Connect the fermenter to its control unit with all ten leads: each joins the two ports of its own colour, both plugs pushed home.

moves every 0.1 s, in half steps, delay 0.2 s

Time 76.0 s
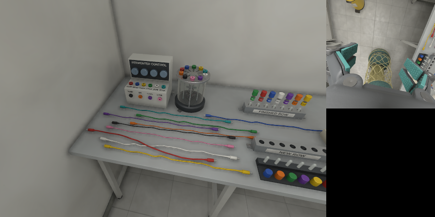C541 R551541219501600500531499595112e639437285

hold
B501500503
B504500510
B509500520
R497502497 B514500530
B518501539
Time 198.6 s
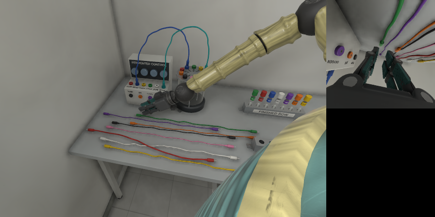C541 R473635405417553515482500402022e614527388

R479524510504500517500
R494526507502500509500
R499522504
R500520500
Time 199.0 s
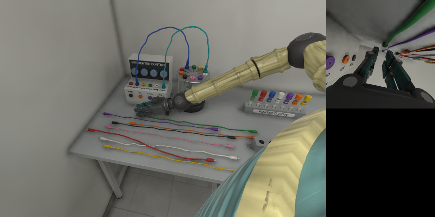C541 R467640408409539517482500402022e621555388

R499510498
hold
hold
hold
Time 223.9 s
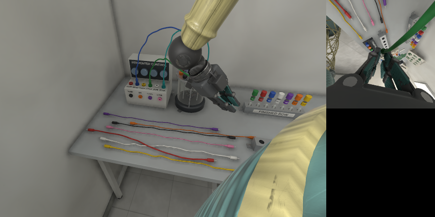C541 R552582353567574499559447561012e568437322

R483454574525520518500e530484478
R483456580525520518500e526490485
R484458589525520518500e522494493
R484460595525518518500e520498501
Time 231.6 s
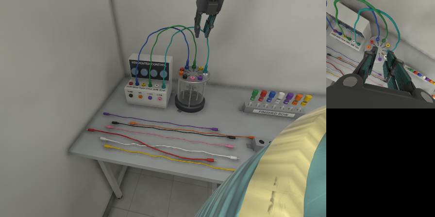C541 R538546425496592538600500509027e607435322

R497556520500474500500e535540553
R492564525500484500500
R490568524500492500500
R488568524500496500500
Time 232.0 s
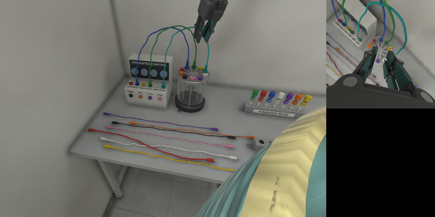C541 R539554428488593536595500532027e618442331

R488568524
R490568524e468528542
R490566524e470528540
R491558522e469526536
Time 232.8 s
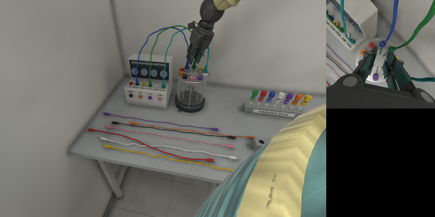C541 R535582439486593535593500536027e606454349

hold
R493510511
R491520521
R490522524
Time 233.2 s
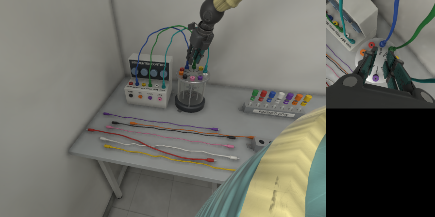C541 R535582438486593535593500536027e606454349

R491516522
R492510519
R492506515
hold
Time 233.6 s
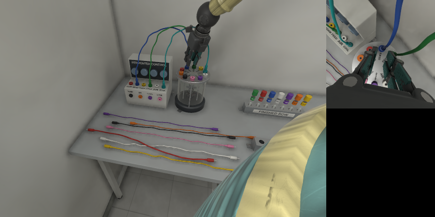C541 R533586443486593535593500536027e603458353

R499500504
hold
hold
hold
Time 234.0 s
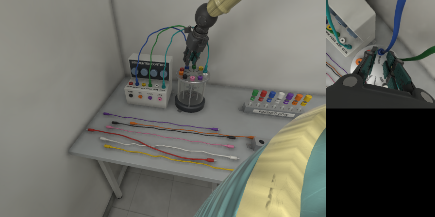C541 R532587446486593535593500536027e602459355

hold
R500500498500500500474
hold
hold
hold
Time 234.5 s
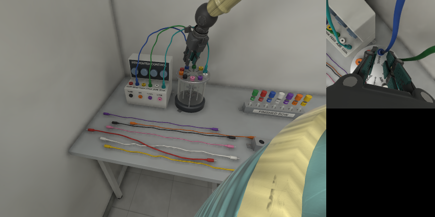C541 R532587446486593535593500536022e602459355

hold
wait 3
R500508500499500498500
R502516500497500497500
R504524499495502497500
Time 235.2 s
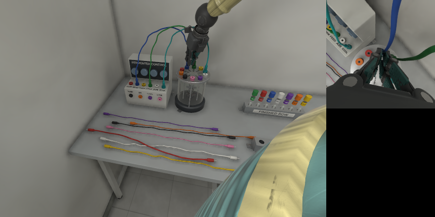C541 R532587445486593535593500536006e602459355

R506532499493502496500
R508540500
R510550500489502493500
R510556500487502493500e503536531
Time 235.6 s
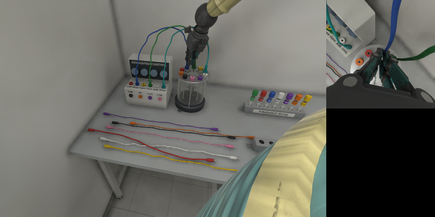C541 R532587445486593535593500536006e602460355

R508562500485500492500e504540534
R511560498e499536531
hold
R509558498485502492500
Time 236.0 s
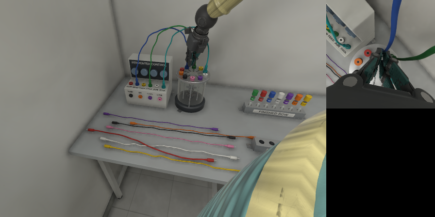C541 R532588446487593535593500536006e602461356

hold
R509554498
R506542499489502495500
R502528499492500498500
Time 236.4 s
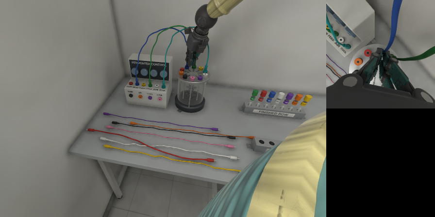C541 R532588446487593535593500536006e602461356

R500514500496500499500
R496502499500500500500
R496500499
hold
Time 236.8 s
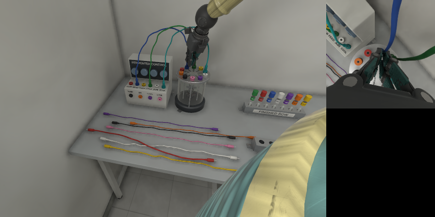C541 R532588446487593535593500536006e602460356

hold
R498498500500500500520
hold
R498500500
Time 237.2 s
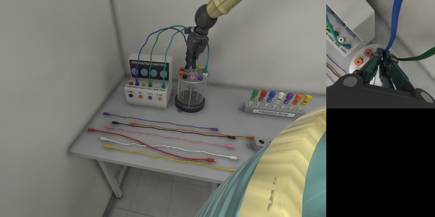C541 R532588446487593535593500536006e601460355

hold
hold
hold
hold
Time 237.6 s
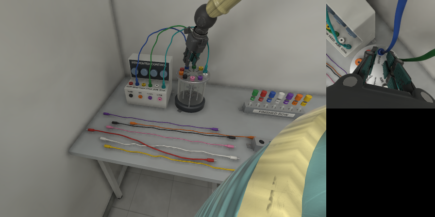C541 R532588446487593535593500536026e601460355

R506482483
R512462468
R513436462e540466458
R512418464
R514408466
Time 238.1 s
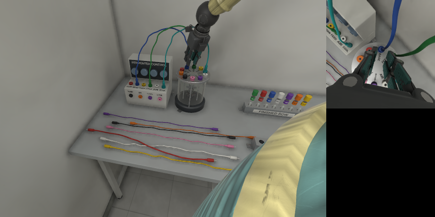C541 R533584442487593535593500536026e603456352

R513404462
R510406449497498497500e542464442
R507416436494496490500e533466444
R502438420491494484500e512466447
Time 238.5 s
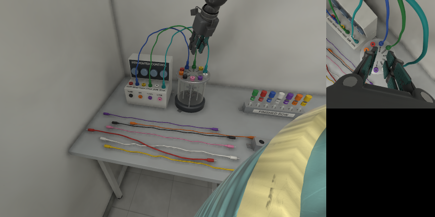C541 R536565434487593535593500536026e613448340

R497462407487494478500e493468451
R493484398484492474500e475470459
R490502393482490471500e460474468
R488512393481488469500e452478475
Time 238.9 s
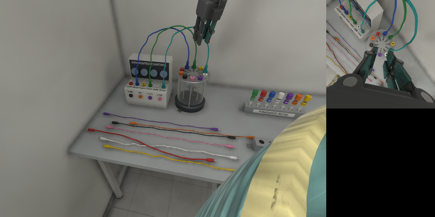C541 R538551417495596529591492540026e617440327

R486518394482488471500e449482480
R486520394484488472500e447482480
R488520393484486474500
R486522392483486476500
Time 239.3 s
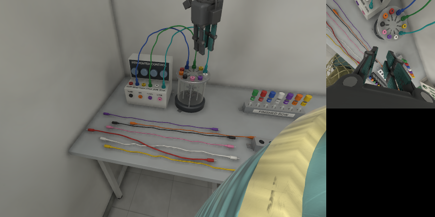C541 R535553394514597518585479549026e608434320

R486526394485484478500e452490485
R487532398485482478500e454496495
R490540401483482478500
R491550416481480477500
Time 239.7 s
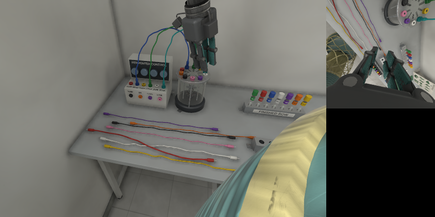C541 R533557371531595510574469560026e597431315

R493560431479478477500
R498572454478478479500e431532552
R503582478478476479500e431544568
R506588508480476481500e431554578
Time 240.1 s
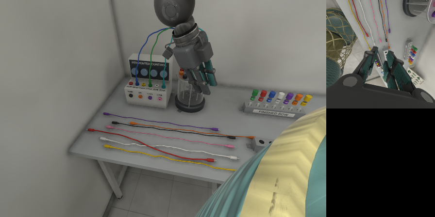C541 R531567352546589505557467575026e583432317

R509592531481478483500e438562582
R513590548482482488500e450568583
R516586557486484491500e462568577
R516580563487484493500e477568575
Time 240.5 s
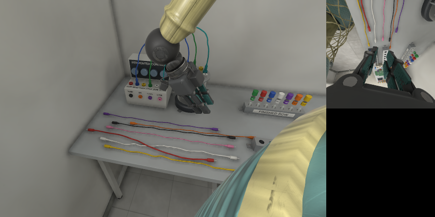C541 R532587353558581501538472588026e568444334

R515578567486486497500
R515578569486488499500
R515578569484490500500
R515578569484490500500e509578568
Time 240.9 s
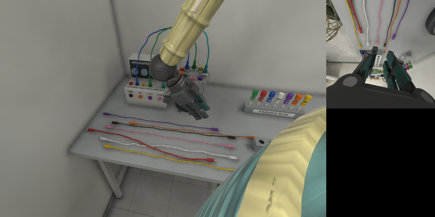C541 R536605367563578498527481595026e562459351

R515576569485490501500e514580565
R512568562485492501500
R509556549487494503500
R506532528
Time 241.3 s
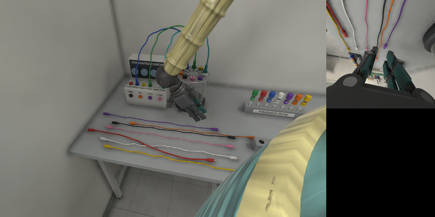C541 R539622382564576492520494598026e563477366

hold
hold
hold
hold
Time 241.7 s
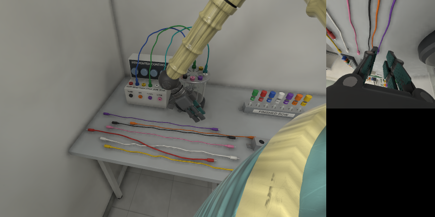C541 R541630389563577489517500598026e564485372

hold
R520506494497500485496
R539514491494502472500
R545518490494502466500e455542510
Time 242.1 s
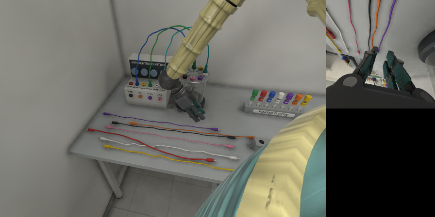C541 R541630389563577489517500599026e564485371

R550518489494502466500
R550518487494502466500
R548516488494502466500
R540520489495502468500
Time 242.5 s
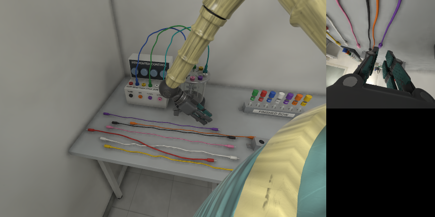C541 R550634387579560485519500598022e555493373

R530524493496502474500
R519524498
R507524504499500496500e496530509
R501522502e500522508
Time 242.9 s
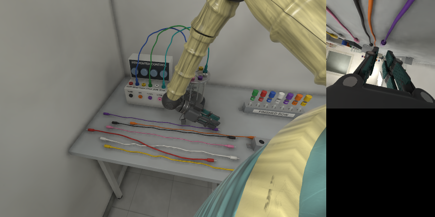C541 R559638385590539481521500598022e546504375

R500520500e497518505
R501518502e497512503
R500506502
hold
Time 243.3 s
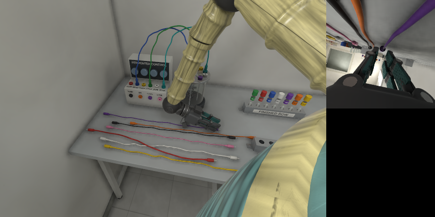C541 R560642385591537480521501598022e545509376

hold
R500502500500500500478
hold
hold
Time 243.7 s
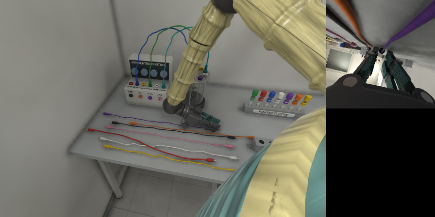C541 R560643385591537481521500598022e545510377

hold
hold
hold
hold
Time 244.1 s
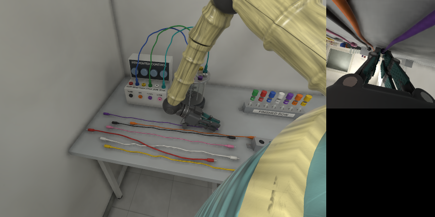C541 R560643385591537480521500598012e545510377

hold
R499476498501500502500
R496448491505500503500
R485434468515500508500e505420468
R476434445524502510500e500410457
R473434432532506512500e490404444
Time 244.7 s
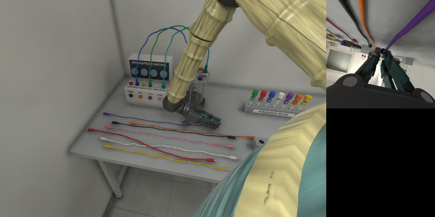C541 R560638384590538481521499598012e545504374

R470436427534508512500e488402438
R468436425534510512500
R468436425532512512500
R468436427532516514500
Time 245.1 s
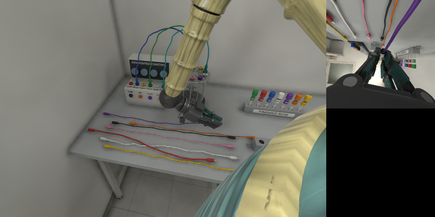C541 R554624371586549490524478595012e544483363

R471438432530518513500e506418428
R474440445530520513500e518424432
R477442458527522515500e522428433
R478442472527522517500e527432435
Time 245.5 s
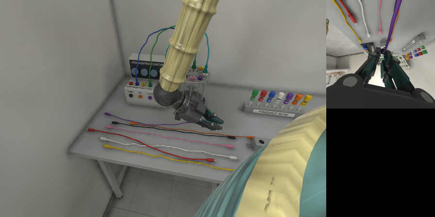C541 R547610355580559495535459584012e542464346

R479442485527522517500e533436436
R482446498527522517500e536444441
R488448507525522516500
R489450520525522516500
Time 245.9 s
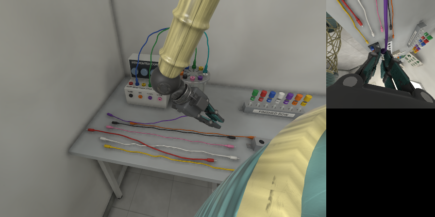C541 R542597348572569498553447567012e547448331

R491450531527522518500
R492452543527522518500
R494452552525522518500e545470465
R496454561525520518500e546476472
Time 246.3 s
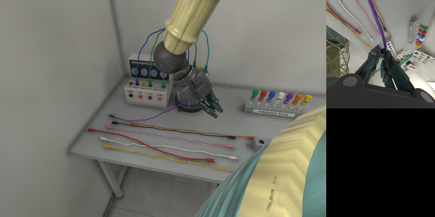C541 R540586352562578501570444545012e556438318

R501456568524520520500e541478475
R501458574524520522500e539482480
R500460578523520524500e540486485
R500462578523518524500e542490489
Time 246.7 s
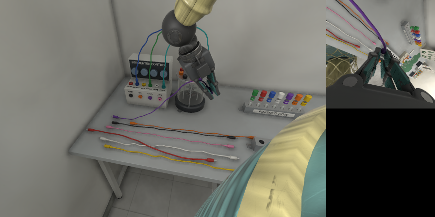C541 R540576365551586507583449523012e566432312

R501462576523518526500
R501462574522516528500
R502464572522514528500
R501470574522512528500
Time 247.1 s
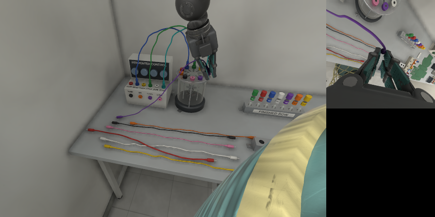C541 R540567382535592515593464502012e575429310

R501480576522512528500e532500505
R504498581522512528500e520506519
R506520581521510525500e501514531
R505552567513506515500e477522544
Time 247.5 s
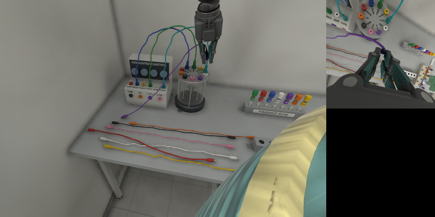C541 R540561399518595527598485487012e584428310

R503574550507502506500e459530554
R503576533e453530551
R503562521e460524540
R502536509e474514523
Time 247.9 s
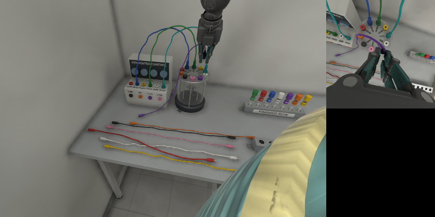C541 R542571414508593536598499481012e581433319

R500512502e490506508
Re498500500
hold
hold
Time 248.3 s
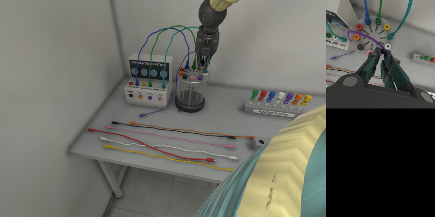C541 R542579417508593537598499481012e576437325

hold
R499522496500500502500
R499542496
R500544498
R498534500
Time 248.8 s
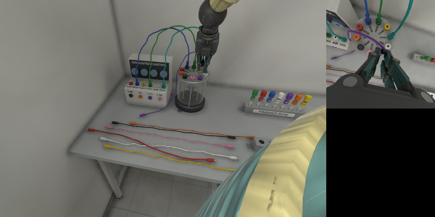C541 R542581417507593536598500481012e575437326

R499524498
R500520498
R500516500
R500514500
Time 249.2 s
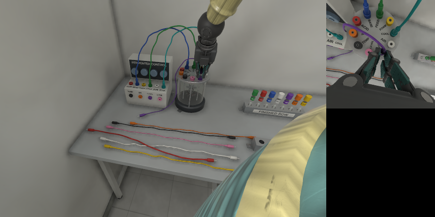C541 R542589417507593536598500481012e568440329

hold
R500506500
hold
hold
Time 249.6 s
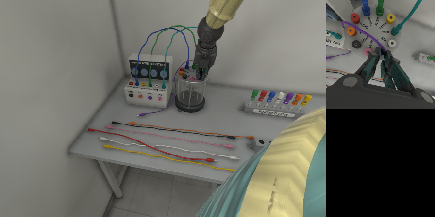C541 R542592417507593537598500481012e565441330

R500514500498500501500
R500522500496500501500
R500528498494500501500
R502530499492500500500
R500528498
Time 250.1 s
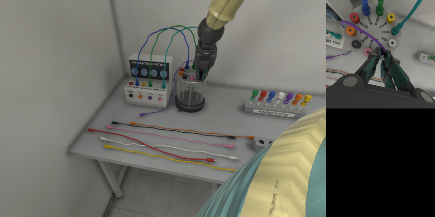C541 R542593417506593537598501481012e565442330

R500528498492500500500
hold
hold
R500514498496500501500
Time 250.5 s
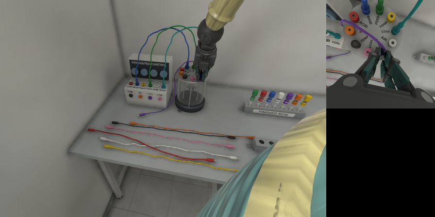C541 R542593417507593537598500481012e565443331

R499500498500500500500
R499498498
hold
hold
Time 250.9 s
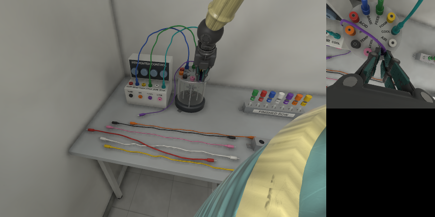C541 R542593417507593537598500481012e564442330

R499498498500500500514
hold
hold
hold
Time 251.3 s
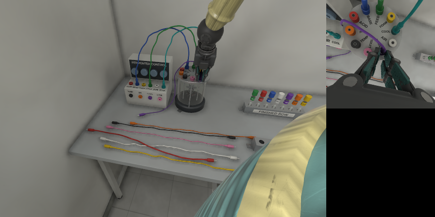C541 R542593416507593537598500481022e564442330

R497490493
R495472476
R494448464e534468459
R493426459
